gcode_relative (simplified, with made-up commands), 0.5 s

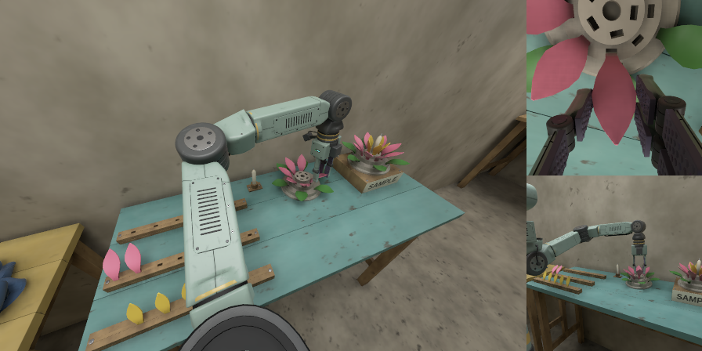R 662 -338 936, -1 -6 -100, 45 -89 5, 37. Base. Camera 238 -20 1349, 74 -18 -65, -24 -97 0

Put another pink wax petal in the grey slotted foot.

G91 G1 X1.8 Y1.1 Z-3.6 A-1.0 B0.2 C0.5 S35.5
